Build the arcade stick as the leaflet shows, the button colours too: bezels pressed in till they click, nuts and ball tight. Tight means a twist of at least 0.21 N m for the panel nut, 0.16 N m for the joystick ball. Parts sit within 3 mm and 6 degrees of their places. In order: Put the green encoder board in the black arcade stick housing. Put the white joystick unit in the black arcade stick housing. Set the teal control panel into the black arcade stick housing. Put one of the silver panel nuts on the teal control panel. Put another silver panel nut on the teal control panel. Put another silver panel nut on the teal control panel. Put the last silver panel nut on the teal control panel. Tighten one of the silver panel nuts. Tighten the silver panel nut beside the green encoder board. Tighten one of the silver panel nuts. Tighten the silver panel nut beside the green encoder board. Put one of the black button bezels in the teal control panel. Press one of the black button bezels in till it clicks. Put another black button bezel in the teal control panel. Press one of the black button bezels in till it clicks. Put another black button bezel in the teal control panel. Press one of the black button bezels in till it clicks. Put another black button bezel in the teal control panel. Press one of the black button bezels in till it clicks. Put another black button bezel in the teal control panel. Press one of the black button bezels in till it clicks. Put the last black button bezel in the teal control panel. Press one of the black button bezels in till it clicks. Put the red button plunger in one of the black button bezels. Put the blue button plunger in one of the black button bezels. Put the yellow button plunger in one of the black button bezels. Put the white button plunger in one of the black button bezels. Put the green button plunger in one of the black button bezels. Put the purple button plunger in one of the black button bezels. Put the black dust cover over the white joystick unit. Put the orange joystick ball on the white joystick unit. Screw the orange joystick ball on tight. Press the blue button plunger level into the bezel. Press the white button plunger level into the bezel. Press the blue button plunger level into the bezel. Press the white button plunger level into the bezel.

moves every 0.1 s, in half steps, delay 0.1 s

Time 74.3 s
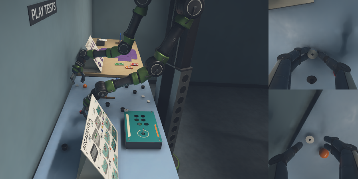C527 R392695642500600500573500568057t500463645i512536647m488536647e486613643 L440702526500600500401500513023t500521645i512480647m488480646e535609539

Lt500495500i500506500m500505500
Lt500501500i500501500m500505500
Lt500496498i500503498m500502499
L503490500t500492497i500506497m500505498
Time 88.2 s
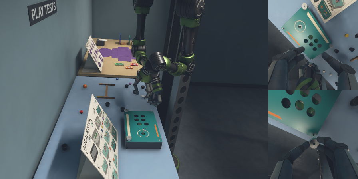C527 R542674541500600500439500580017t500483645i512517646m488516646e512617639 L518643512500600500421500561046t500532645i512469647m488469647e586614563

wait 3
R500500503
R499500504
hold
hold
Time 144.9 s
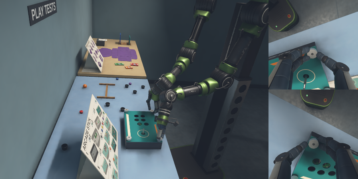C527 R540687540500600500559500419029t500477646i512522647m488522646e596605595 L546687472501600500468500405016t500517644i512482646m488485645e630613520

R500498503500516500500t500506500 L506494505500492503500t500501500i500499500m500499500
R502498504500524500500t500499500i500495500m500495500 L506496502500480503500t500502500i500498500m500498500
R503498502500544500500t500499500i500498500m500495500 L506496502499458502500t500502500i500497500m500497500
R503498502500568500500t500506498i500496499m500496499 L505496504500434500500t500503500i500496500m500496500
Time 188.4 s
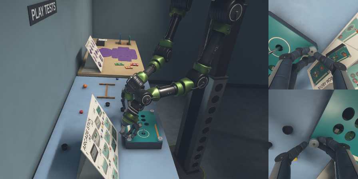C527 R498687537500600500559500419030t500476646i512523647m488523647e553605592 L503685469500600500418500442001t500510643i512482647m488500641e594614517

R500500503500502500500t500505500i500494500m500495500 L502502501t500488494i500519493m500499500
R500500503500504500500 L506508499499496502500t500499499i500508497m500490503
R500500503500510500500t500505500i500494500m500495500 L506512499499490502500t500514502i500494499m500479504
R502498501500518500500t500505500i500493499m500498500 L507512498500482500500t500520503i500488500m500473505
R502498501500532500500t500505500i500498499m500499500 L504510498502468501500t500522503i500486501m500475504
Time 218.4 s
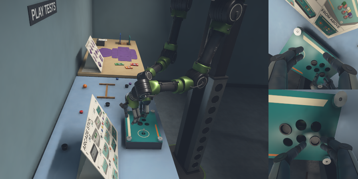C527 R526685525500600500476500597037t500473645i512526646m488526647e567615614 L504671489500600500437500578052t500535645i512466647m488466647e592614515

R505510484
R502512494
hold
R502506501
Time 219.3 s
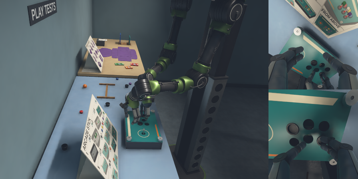C527 R527687521500600501477499597038t500472645i512527646m488527646e566614611 L504671489500600500437500578052t500535645i512466647m488466647e592614515

R502454504m500510500 L510428475
R500432503i500503500m500503500 L513408467
R503418502 L514394463
R502412501 L516390461
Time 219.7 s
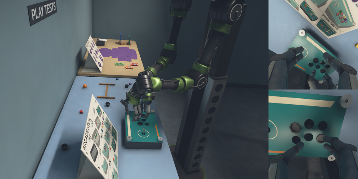C527 R527679521500600500476500597053t500465645i512535646m488536647e567615613 L505660485500600500437500578052t500535645i512466647m488466647e591613514

R502422501m500499500 L516388461498502499500
R502440501m500499500 L514390460
R502464501 L513392462
L511398463
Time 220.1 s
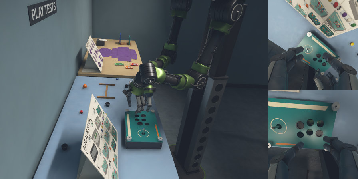C527 R527667521500600500476500597052t500465645i512535646m488535647e567615613 L507642478499600500438500578052t500535645i512466647m488466647e587612509

L512414472
L510434477
L507460488
hold
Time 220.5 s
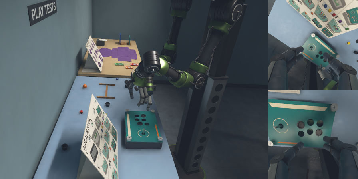C527 R527666521500600500476500597052t500465645i512535646m488534647e567615613 L509629473500600500438500578052t500535645i512466647m488466647e583610505

R500498503
hold
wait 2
L502498504
L501498506
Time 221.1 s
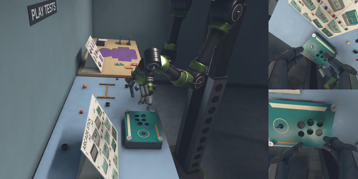C527 R527666521500600500476500597052t500465645i512535646m488534647e567615613 L509627473500600500438500578052t500535645i512466647m488466647e583609505

hold
L501498506
hold
hold
hold
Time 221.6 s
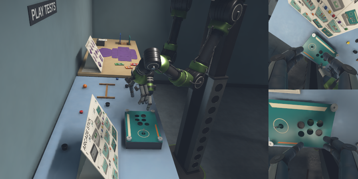C527 R527666521500600500476500597052t500465645i512535646m488534647e567615613 L509627473500600500438500578052t500535645i512466647m488466647e583609505

B502502497
B509507488
B520514474
B531522460
B541528449
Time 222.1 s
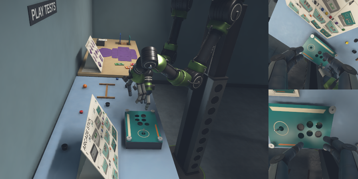C527 R524666522500600500480500598052t500465645i512535646m488534647e565614611 L504626474500600499440500580052t500535645i512466647m488466647e578609502

B548533439
B554535432
B556537429
B557537429
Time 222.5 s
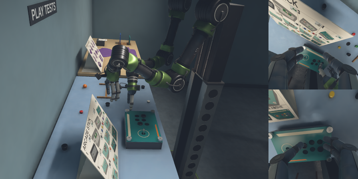C527 R495666519500600500499500600052t500465645i512535646m488534647e553614598 L467628476500600500457500590052t500535645i512466647m488466647e542609489

B554536431
B550533436
L506496505 B543529444
B535524455
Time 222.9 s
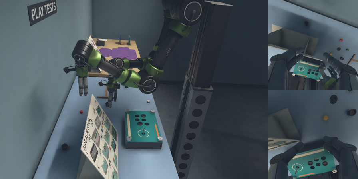C527 R468666523501600500518500598052t500465645i512535646m488534647e541615590 L432628486500600500474500597052t500535645i512466647m488466647e510609485

B524517468
B513510482
hold
hold
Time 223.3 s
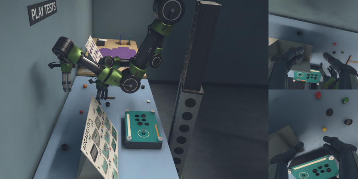C527 R457666526501600500525500597052t500465645i512535646m488534647e537615588 L418628492500600500482500598052t500535645i512466647m488466647e500610485

hold
hold
hold
hold
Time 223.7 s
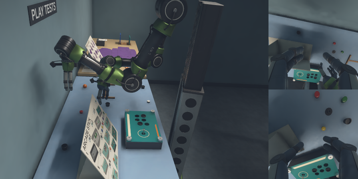C527 R459666526500600500525500597052t500465645i512535646m488534647e536614588 L420627493500600500482500598052t500535645i512466647m488466647e499609485

hold
hold
hold
R511502524500504500500 L506516492500506500500
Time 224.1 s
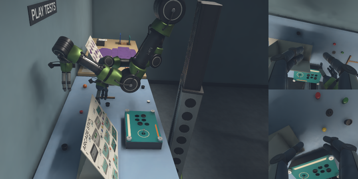C527 R458666526501600500525500597052t500465645i512535646m488534647e536615588 L419627492500600500482500598052t500535645i512466647m488466647e499609485

R516508551500508500500 L502540481500512500500
R524518586500510500500 L500574464500518500500
R530522611500512500500 L499594453500518500500
R537526627500512500500 L501608447500518500500
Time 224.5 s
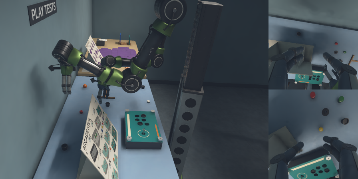C527 R460667532501600500528500596052t500465645i512535646m488534647e540615591 L419633490500600500487500599052t500535645i512466647m488466647e500610484

R541526632500512500500 L504612444499518502500
R542526633502512501500 L504614444499520502500
R542526633502512501500 L502614443499520502500
R539528634502512501500 L499614443499520502500
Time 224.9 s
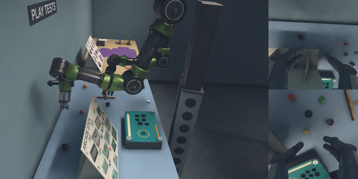C527 R466672556500600499536500593052t500465645i512535646m488534647e556617599 L419653479500600500499500600052t500535645i512466647m488466647e502610481

R538528632500512500500 L499614443499518502500
R538528632500512500500 L501614442500518500500
R541526632503512500500 L501614442500518500500
R541526632503512500500 L502610443499520502500
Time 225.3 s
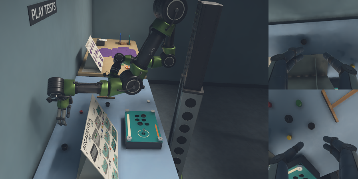C527 R472677577500600499542501591052t500465645i512535646m488534647e567616599 L418672470500600500510500599052t500535645i512466647m488466647e498608477

R541526632503512500500 L503604448499520502500
R539528634502512501500 L504586457499520502500
R539528634502512501500 L501564467499518502500
R539528634503512500500 L501538480
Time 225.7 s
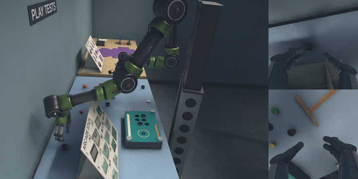C527 R478681599500600499548501588052t500465645i512535646m488534647e571615594 L418689461500600500521500598052t500535645i512466647m488466647e490603472

R539528634501510498500
R538528635501510498500 L502504497500502500500
R538528635501512498500 L504498501
R538526635503512500500
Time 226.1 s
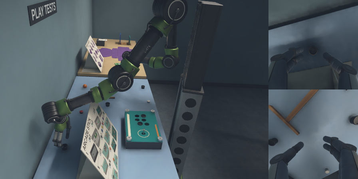C527 R484686620499600499553501585052t500465645i512535646m488534647e566616591 L418693459500600500525500597052t500535645i512466647m488466647e488601471

R538526635503512500500
R538526632503512500500
R536526626501512498500 L502498501
R532522605501512498500
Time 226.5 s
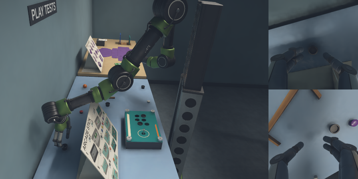C527 R490690642499600499559502581052t500465645i512535646m488534647e557617595 L418693460500600500525500597052t500535645i512466647m488466647e488601471

R525516581501510498500
R515508548
R508502525503504500500
hold
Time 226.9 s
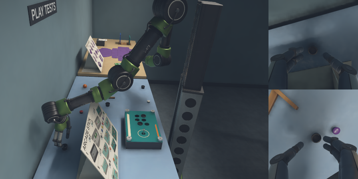C527 R494693654499600499563501577052t500465645i512535646m488534647e554617599 L418693460500600500525500597052t500535645i512466647m488466647e488601471

hold
hold
hold
hold
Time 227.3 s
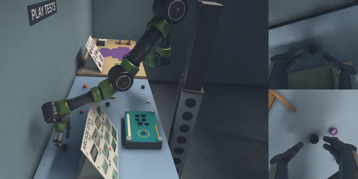C527 R494693655499600500564500577052t500465645i512535646m488534647e554617599 L418693460500600500525500597052t500535645i512466647m488466647e488601471

hold
R500500500
L501498498
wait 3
L504514501500492500500t500496500i500505500m500504500
L506530502500484500500t500495500m500505500
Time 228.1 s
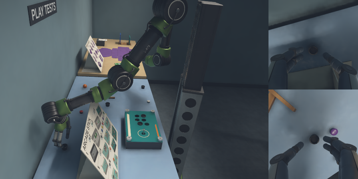C527 R494693655499600500564500577052t500465645i512535646m488534647e554617599 L418693459500600500525500597052t500535645i512466647m488466647e487601471

L508540503500482500500i500505500m500505500
L504536501t500495500i500506500m500505500
L503524500t500495500i500506500m500505500
Lt500495500i500506500m500505500
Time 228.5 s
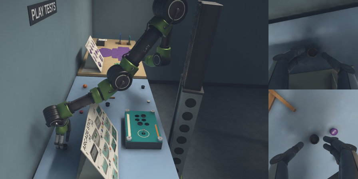C527 R494693655499600500564500577052t500465645i512535646m488534647e554617599 L419699460500600500517500599041t500529645i512472647m488472647e485599470

Lt500495500i500506500m500505500
Lt500495500i500506500m500505500
Lt500495500i500506500m500505500
Lt500495500i500506500m500505500
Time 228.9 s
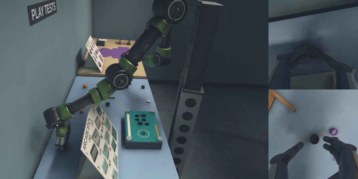C527 R494693655499600500564500577052t500465645i512535646m488534647e554617599 L419700460500600500517500599029t500524645i512479647m488477647e485599469

Lt500499500i500502500m500501500
Lt500495498i500505498m500504498
L498492512500504500500t500490496i500508496m500508497
L491480531500512500500t500486495i500511496m500510497
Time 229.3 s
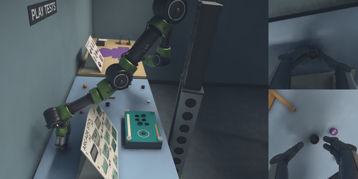C527 R494693655499600500564500577052t500465645i512535646m488534647e554617599 L419700460500600500517500599026t500523645i512480647m488479646e485599469

L485464560500520500500m500510497
L487450590500528500500
L500444612500530500500
L517442623500530500500
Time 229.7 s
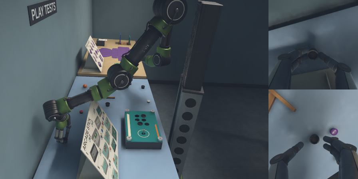C527 R494693655499600500564500577052t500465645i512535646m488534647e554617599 L416693472500600500530500595025t500522645i512481646m488479646e488602476

L536446626500526500500
L552450624500524500500
L563456620500520500500
L571460616502518501500
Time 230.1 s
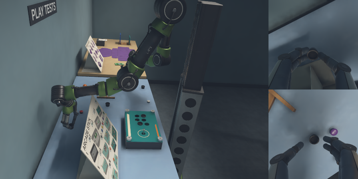C527 R494693655499600500564500577052t500465645i512535646m488534647e554617599 L423685492500600499543501590025t500522645i512481646m488479646e499609486

L580462612503516500500
L588464608503512500500
L595466599501508498500
L605470589
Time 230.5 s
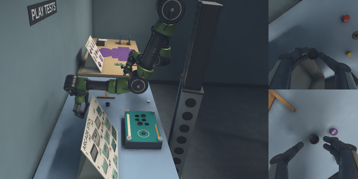C527 R494693655499600500564500577052t500465645i512535646m488534647e554617599 L436679510499600499550501587025t500521645i512481646m488479646e514614491

L616474569501496498500
L628480545501488498500
L636486519501482498500
L641492497503478500500
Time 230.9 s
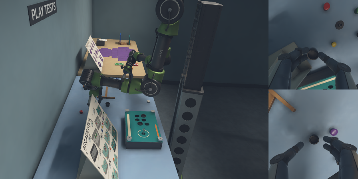C527 R494693655499600500564500577052t500465645i512535646m488534647e554617599 L455675519500600499546501589025t500521645i512481646m488479646e533617490

L642498483502480501500
L642500475500486500500
L641502474500492500500
L639502473501498498500
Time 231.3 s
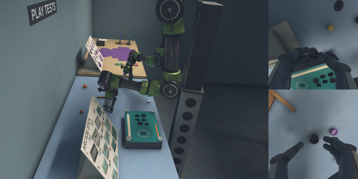C527 R494693655499600500564501577052t500465645i512535646m488534647e554617599 L478675516499600500538501593025t500521645i512481646m488479646e557614486

L639502473501502498500
L641500474500506500500
L641502474500510500500
L642502473500512500500
